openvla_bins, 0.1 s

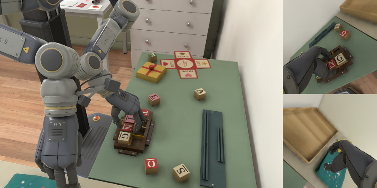R -140 168 506, 0 76 65, 2 65 -76, 42, tips 15 18 125, 23 76 126, 6 75 125, -10 40 66, -21 39 59. L -45 104 782, 1 76 65, -97 -14 18, 41, tips 15 -19 124, 24 -75 125, 6 -75 125, -9 -39 64, -21 -39 59. Base. Camera 626, -1 -76 -65

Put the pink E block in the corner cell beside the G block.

128 128 128 128 128 128 111 128 128 128 128 128 128 128 128 128 128 128 128 128 128 128 128 128 127 128 128 128 108 128 128 128 128 128 128 128 128 128 128 128 128 128 128 128 128 128 128
